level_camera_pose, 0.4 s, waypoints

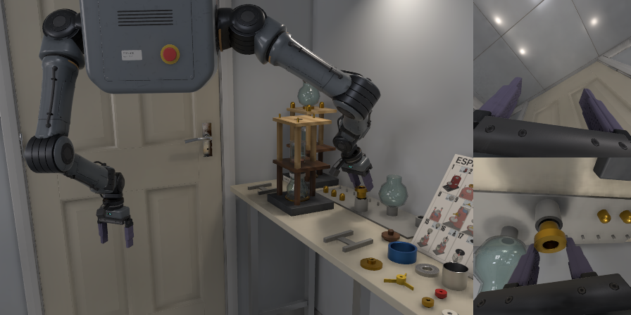R 441 458 1514, 40 86 31, -61 0 79, 44. L -423 611 1414, 0 100 0, -93 0 37, 94. Base. Camera 1357, 0 22 97, 100 2 0
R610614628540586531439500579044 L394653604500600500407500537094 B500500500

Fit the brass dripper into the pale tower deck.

R606578632527587542416500554034 L394653603
